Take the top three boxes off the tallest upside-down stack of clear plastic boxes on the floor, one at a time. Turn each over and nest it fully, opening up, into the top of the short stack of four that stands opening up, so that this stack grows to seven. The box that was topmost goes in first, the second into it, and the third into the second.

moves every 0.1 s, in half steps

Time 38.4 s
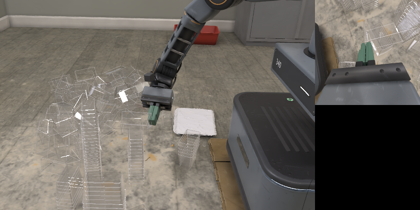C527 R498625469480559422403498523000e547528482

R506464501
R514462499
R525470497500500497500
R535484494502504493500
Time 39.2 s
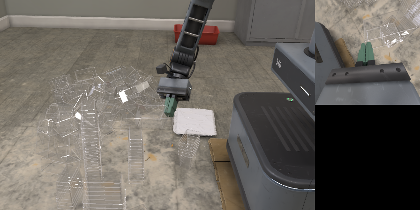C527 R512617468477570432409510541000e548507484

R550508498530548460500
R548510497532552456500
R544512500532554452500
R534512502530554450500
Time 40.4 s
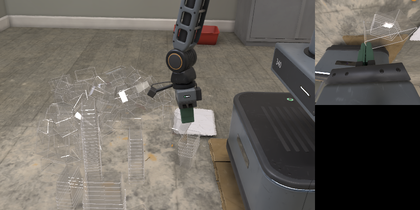C527 R525623468517598489499511599000e541494466

R508518504519546459500
R507518502519544459500
R506518501517538463500
R506516501515532469500
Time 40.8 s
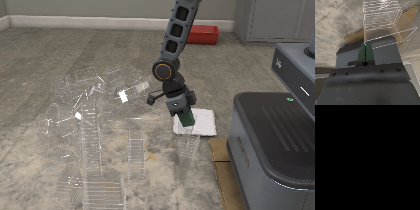C527 R527626469541591492529495596000e537503463

R503512500511522477500
R501510502508514487500
R500506500
hold
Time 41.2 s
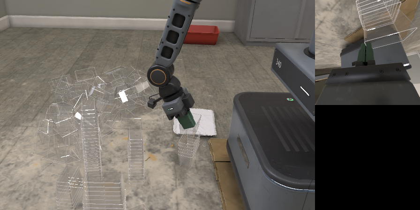C527 R527627469547588493537488592000e536508463

R500502500499500498500
hold
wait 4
R500500500
hold
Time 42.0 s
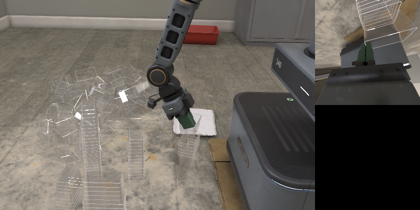C527 R528627469548587492537488592000e536508463

hold
hold
R501508502
R501512502
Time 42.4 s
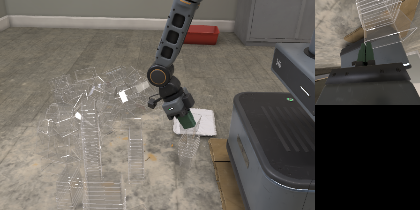C527 R528628469548587492537488592000e536508463

R500524500
R500534500499500498500
R502542499
R500542500
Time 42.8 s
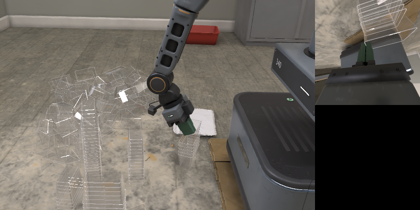C527 R528633469549587492537488592000e536514463

R500538500
R500532500
R498524501
R498518501
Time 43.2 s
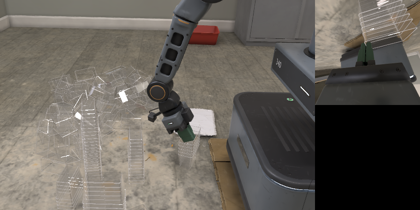C527 R528640469549587492537488592000e536520463

R498512501
R500508500500500500515
hold
hold
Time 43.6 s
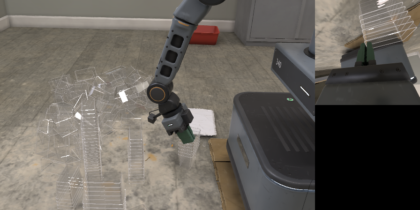C527 R528641469549587492537488592002e536521463

hold
hold
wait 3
R500500500
R500492500
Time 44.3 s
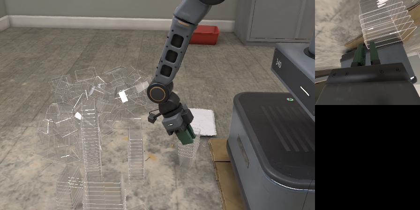C527 R528640469549587492537488592015e536521463

R498476501
R496458501498500501540
R490438500495498506540
R482422499492496513540
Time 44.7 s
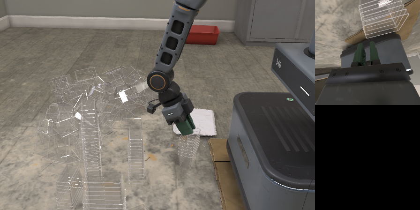C527 R527632469547588491536490593015e536512463

R462412496489490526540
R441410491484486539540
R417410489484482552540
R401414486482482560540
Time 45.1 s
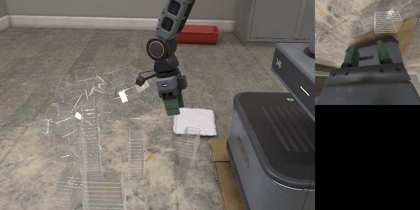C527 R516613467523596486528508596048e540491462

R389426485486482565540
R385442485489484566537
R391462486495486561500
R396478487502486556500
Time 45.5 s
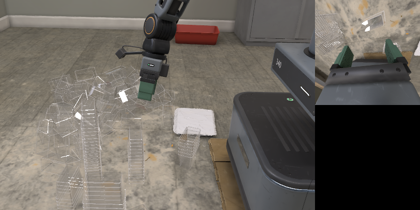C527 R490599463477595479506523597089e544481461

R406492490507488550500
R417500492509490546500
R424502494510490544500
R425500493513488545500
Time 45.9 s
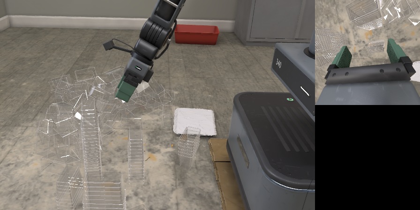C527 R474597462449584483492515598094e542484459

R428500493514488542500
R439502495515488537500
R453502497513490528500
R472502499510494517500
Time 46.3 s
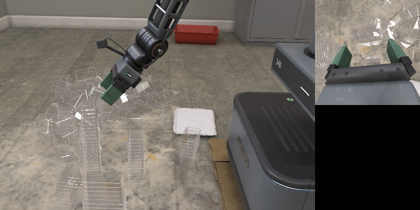C527 R463597461432572486482502598094e539489457

R486502501506498508500
R494504502502500503500
hold
R498502501
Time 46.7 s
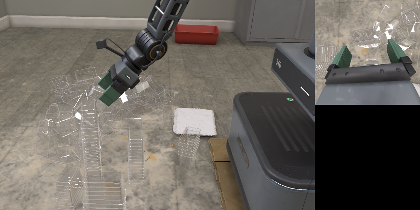C527 R462597461431571487482500598094e539490457

hold
hold
R496506501498500501500
R490508500
R482516499500500503500
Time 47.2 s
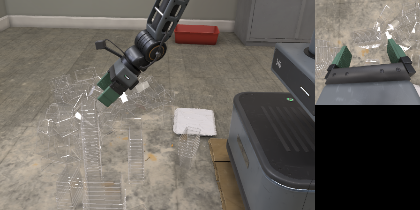C527 R461597460430570487482500598094e538491457

R472520496499500506500
R466526495499500508500
R464526495499500508500
R466528495499500508500
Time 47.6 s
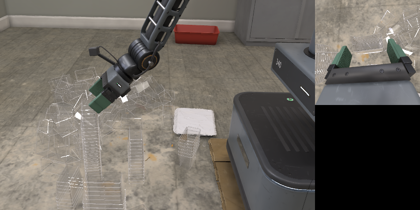C527 R455602459427567486482500598094e536498456

R469524495498500507500
R479516498
R487508499500500503485
hold
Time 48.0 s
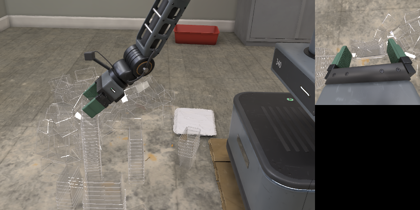C527 R450605458425564486481500598093e535504455

R498506501
hold
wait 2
R498502501500500500493
R498496501500500500504
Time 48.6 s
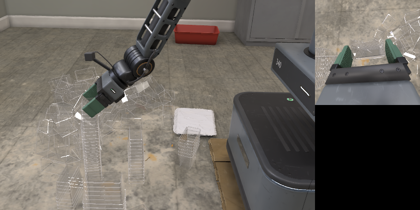C527 R450605458424564486481500598084e535504455

R498484501
R498466501
R498452501
R497444502
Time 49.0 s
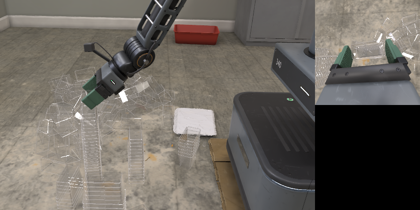C527 R450598458424564486482500598084e536499455

R500448503
R502464503
R507480500499496498500
R516492495499486498500
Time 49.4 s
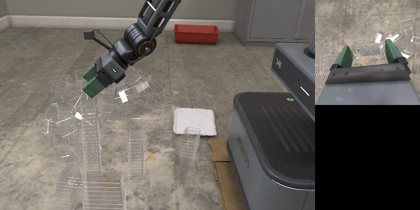C527 R452590458425564484479500598084e538491455

R528498491500472500500
R541502488498456501500
R553504484498442501500
R559502482498430501500
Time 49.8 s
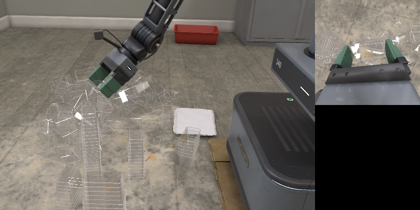C527 R461589455434564460448500586084e540490460

R563502481502424499500
R567504483505422494500
R568508485513422488500
R564512490531426482500
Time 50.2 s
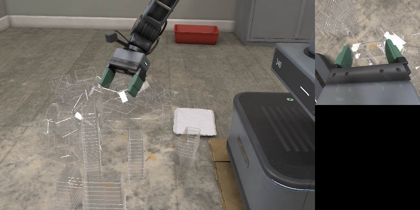C527 R475590451467571437411499546084e541491465

R556518496549434479500
R542530504568448477500
R530546510580462481500
R515554514581478485500
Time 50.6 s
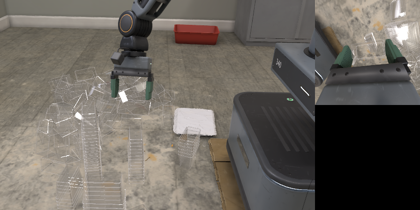C527 R484597452497596473401501514084e540487456

R505556514577490490500
R499558513574496493500
R498558514572498494500
R498558514572500494500
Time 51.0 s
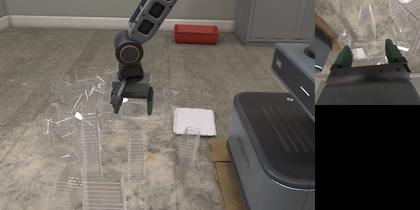C527 R484608455504597524401501512084e535493443

R497562512572500494500
R497564512575498494500
R497556510564498495500
R498544504548498497500
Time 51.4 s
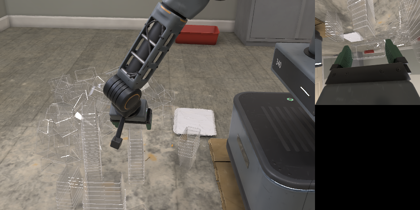C527 R484619458508578563401501512084e532513431

R498530501529500499500
R500518500514500499500
hold
hold
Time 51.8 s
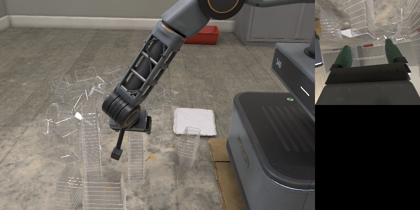C527 R484622458508568573401500512084e532522428

hold
R500506500
R502510499
R503516500502500499500
R503518500
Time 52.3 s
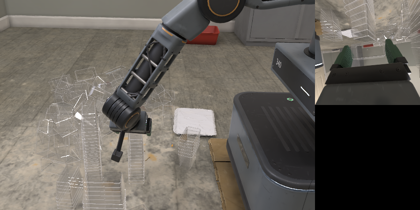C527 R484624458509568573401500512084e532524428

R500518500
R500512500500500500510
R500508500
hold
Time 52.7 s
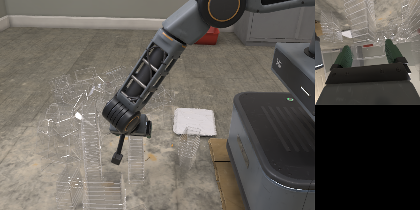C527 R484626458509568573401500512084e532526428

hold
hold
hold
hold
R500496500
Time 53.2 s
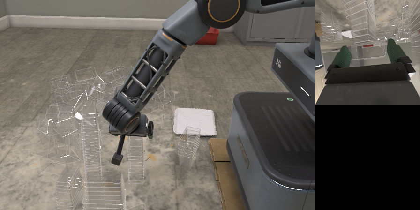C527 R484626458509568573401500512094e532527428

R500490500
R500476500498500501500
R500464500496500501500
R498456501487500502500
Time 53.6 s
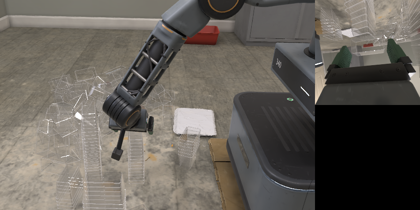C527 R484622457508568573401500512094e532521428

R502458503480502503460
R504468509465504503460
R508484514452504506460
R517496523439504508500
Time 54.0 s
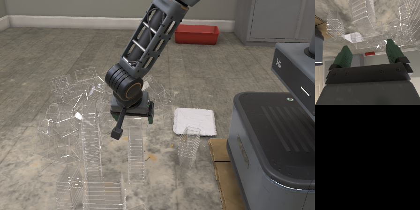C527 R485614459507581558401500513089e532505435

R523504528432504508460
R524506529433506510460
R523506528437506509460
R523504528440504510461
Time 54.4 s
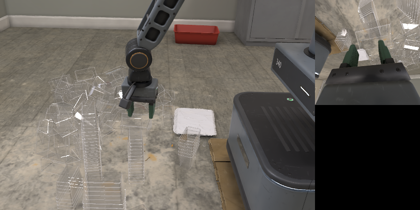C527 R489614464502599517401500516053e536496451

R523502528439504512500
R523502528437504512500
R526502528432504513500
R523502528426504515500
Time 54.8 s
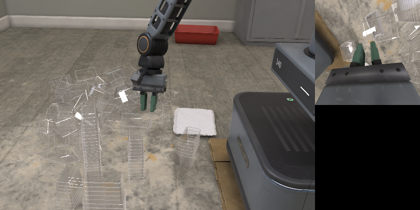C527 R494614470494596474402500519018e541498469

R518508521426504517500
R512518513430504517500
R506530505443502514500
R503538500458502511500
